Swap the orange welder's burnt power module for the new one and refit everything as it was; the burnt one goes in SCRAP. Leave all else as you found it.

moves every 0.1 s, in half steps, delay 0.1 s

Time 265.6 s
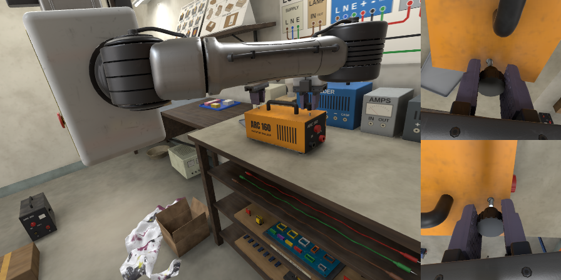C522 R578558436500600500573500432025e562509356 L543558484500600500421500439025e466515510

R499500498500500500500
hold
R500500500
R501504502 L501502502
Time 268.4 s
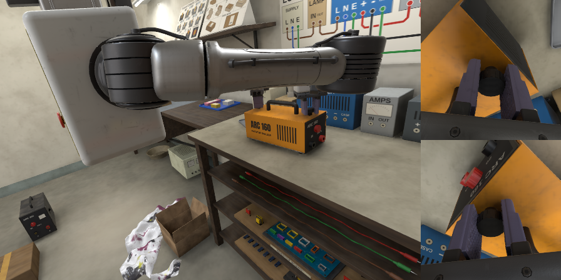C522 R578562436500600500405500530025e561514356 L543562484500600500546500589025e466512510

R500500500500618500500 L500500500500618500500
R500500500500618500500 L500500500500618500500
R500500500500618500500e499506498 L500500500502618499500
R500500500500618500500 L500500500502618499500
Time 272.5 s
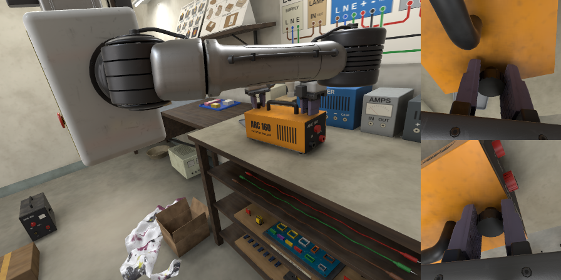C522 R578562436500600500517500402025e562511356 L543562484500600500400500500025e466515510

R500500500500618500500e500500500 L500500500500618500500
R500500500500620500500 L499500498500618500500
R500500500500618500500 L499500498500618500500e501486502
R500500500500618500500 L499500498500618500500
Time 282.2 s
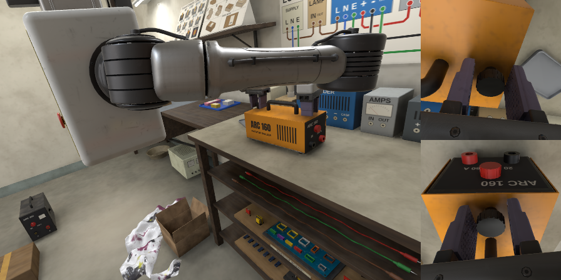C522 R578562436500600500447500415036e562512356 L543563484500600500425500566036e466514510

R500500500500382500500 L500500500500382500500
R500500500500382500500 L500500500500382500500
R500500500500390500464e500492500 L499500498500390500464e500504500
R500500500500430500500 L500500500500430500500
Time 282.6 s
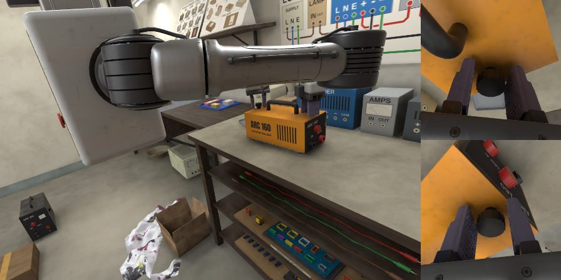C522 R578562436500600500529500404036e562511356 L543563484500600500401500488036e466516510

R500500500500474500500 L501500502500474500500
L500500500
hold
hold
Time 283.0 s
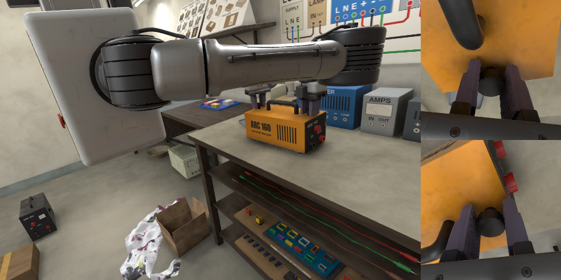C522 R578562436500600500539500408026e562511356 L543562484500600500403500477025e466515510

hold
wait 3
R500500500500546500500 L500500500500548500500
R500500500500594500500 L500500500500596500500
R500500500500616500500 L500500500500616500500e501488502
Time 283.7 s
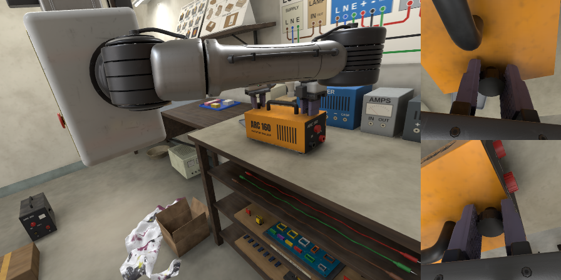C522 R578562436500600500518500402025e562512356 L543562484500600500400500500025e466515510

R500500500500618500500 L500500500500616500500
R500500500500618500500e500500500 L500500500500618500500
R500500500500618500500 L500500500500618500500
R500500500500618500500 L500500500500618500500
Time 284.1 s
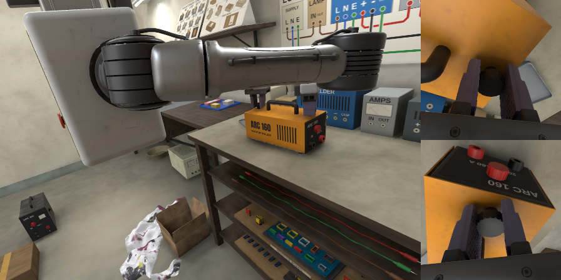C522 R578562436500600500437500422025e562512356 L543562484500600500435500576025e466513510

R500500500500618500500 L498500501500618500500
R500500500500618500500e500502500 L498500501500618500500e501490502
R500500500500618500500 L498500501500618500500
R500500500500620500500 L498500501500618500500
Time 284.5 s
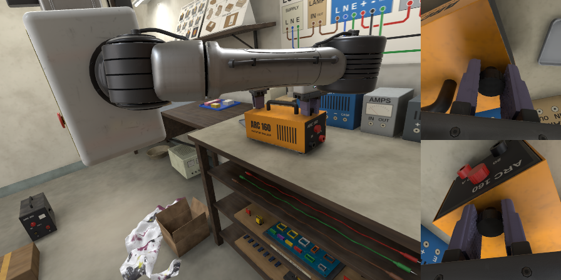C522 R578562436500600500400500496025e562514356 L543563484500600500514500599025e466512510

R500500500500620500500e498504501 L498500501500618500500e500492503
R500500500500618500500 L498500501500618500500
R500500500500618500500 L498500501500620500500
R500500500500618500500 L498500501500618500500
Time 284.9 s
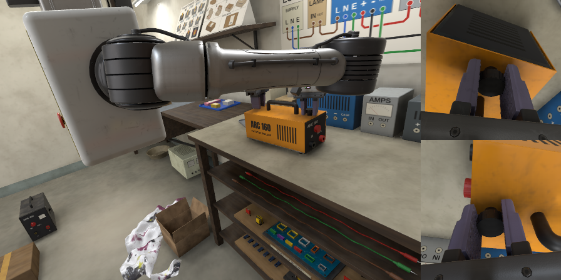C522 R578562436500600500425500566025e561514356 L543563484500600500578500562025e466511510

R500500500500618500500e500504500 L498500501502618499500e500492500
R500500500500618500500 L498500501502618499500
R500500500500618500500 L498500501502618499500
R500500500500618500500e499506498 L500500500502618499500
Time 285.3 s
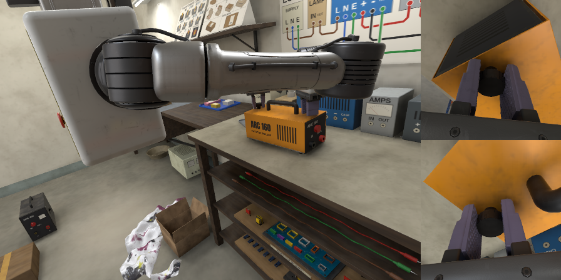C522 R578562436500600500512500599025e561517356 L543563484500600500596500471025e466510510

R500500500500610500511 L500500500502610499511
R500500500500570500500 L500500500502570499500
R500500500500528500500 L500500500500528500500
hold
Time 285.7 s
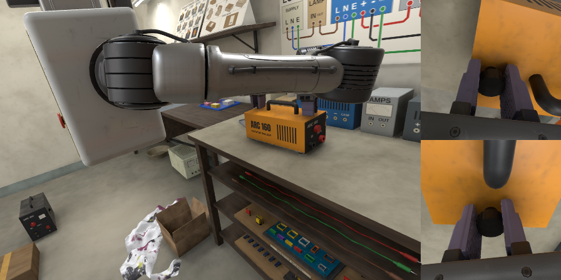C522 R578562436500600500569500573025e561518356 L543563484500600500560500420033e466510510

hold
hold
R498500501500492500500 L500500500502492499500e497490502
R500500500500452500500 L500500500502452499500
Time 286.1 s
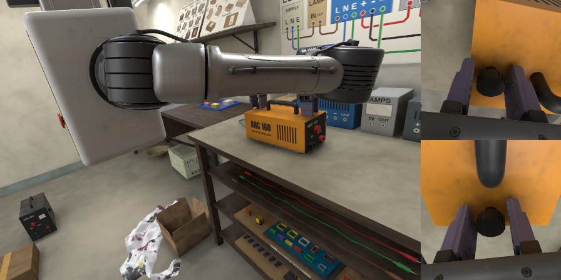C522 R578563436500600500569500573036e561518356 L543563484500600500559500420036e466510510

R500500500500408500500 L500500503500408500500
R500500500500386500500e502486496 L498502501498386501500
R500500500500382500500 L500500500500382500500
R500498500500382500500 L502498499500382500500e502500499
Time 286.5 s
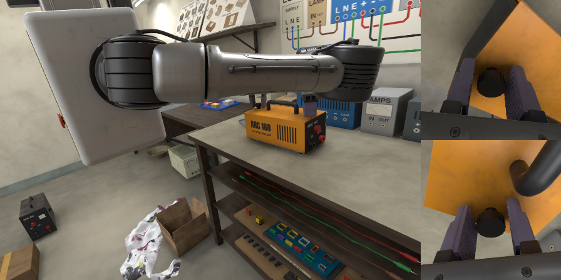C522 R578562436500600500510500599036e561516356 L543563484500600500596500472036e466511510

R500500500500382500500 L500500500500382500500
R500500500500382500500 L500500500500382500500
R500500500498382501500 L500500500500382500500e502504499
R500500500498384501500 L500500500500382500500
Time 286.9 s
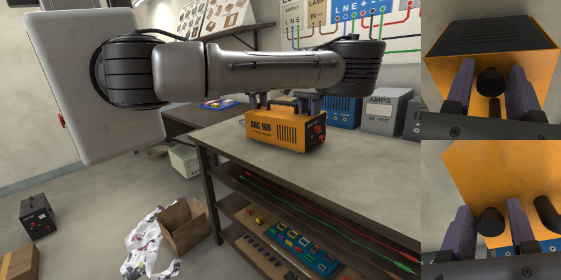C522 R578563436500600500431500572036e561515356 L543563484500600500583500555036e466511510

R500500500500382500500e502488499 L500500500500382500500
R500500500500382500500 L500500500500382500500
R500500500500382500500 L500500500500382500500e500502500
R500500500500382500500 L500502500500382500500
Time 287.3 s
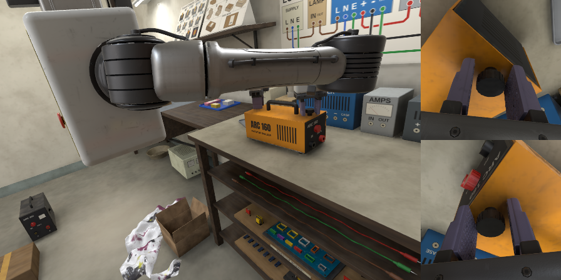C522 R578563436500600500400500495036e562513356 L543563484500600500513500599036e466512510

R500500500500382500500 L500500500500382500500
R500500500500382500500e501490502 L500500500500382500500
R500500500500382500500 L500498500500382500500
R500498500500382500500 L500500500500382500500e500500500
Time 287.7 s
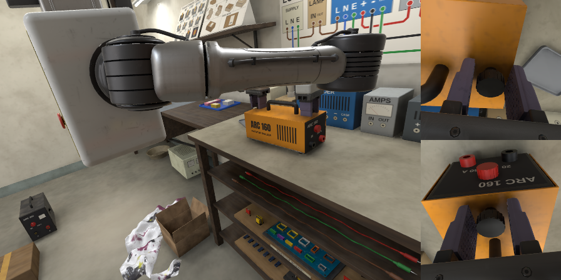C522 R578563436500600500431500428036e562512356 L543563484500600500441500581036e466514510

R500500500500382500500 L500502500500382500500
R500500500500382500500 L500500500502382499500
R500502500500390500464e500496500 L500500500500390500464
R500500500500430500500 L499500498499430498500
